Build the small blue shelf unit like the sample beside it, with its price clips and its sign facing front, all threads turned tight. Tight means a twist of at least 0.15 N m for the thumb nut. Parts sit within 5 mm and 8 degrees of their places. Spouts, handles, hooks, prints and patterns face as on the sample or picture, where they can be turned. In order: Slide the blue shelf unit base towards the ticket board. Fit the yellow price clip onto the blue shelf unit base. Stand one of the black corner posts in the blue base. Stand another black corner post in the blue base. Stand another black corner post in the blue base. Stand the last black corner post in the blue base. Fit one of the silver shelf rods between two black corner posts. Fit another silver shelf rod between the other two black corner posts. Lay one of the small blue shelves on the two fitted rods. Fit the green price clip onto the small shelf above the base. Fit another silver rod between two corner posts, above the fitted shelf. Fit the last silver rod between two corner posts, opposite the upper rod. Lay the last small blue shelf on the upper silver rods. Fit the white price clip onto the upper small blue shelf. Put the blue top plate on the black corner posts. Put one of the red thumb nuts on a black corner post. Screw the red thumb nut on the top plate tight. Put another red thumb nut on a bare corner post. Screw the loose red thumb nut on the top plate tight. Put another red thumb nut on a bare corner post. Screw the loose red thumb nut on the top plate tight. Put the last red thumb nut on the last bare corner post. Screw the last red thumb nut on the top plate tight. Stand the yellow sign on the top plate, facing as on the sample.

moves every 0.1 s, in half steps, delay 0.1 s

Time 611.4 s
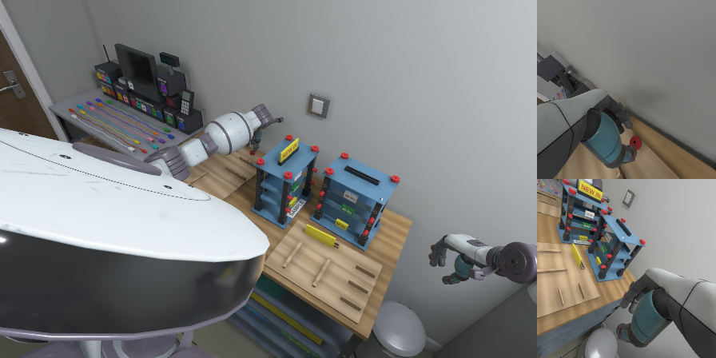C542 R635674356500600500497500600031t522532653i533584654m509583654e623594220 L494705540501600500549500413034t521469653i534415655m509415654e430652429

L502516500
L501532502
L502538500
L500530502
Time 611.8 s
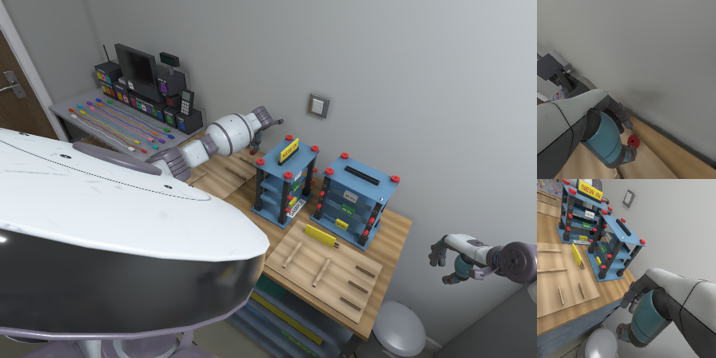C542 R635674356500600500497500600031t522532653i533584654m509583654e623594220 L495708540501600500549500413034t521469653i534415655m509415654e432653428

L500526500
L500524498
L500516498
hold
